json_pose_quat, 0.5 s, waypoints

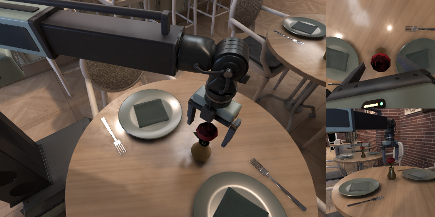R 540 -628 882, 0 0 -100, 24 -97 0, 110. Camera 265 -803 1359, 35 53 -77, 82 -57 -2
{"arm": {"position": [0.540, -0.628, 0.882], "rotation": [0.000, -0.993, -0.122, 0.001], "gripper": 0.110}}

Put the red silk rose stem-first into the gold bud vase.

{"arm": {"position": [0.540, -0.628, 0.935]}}
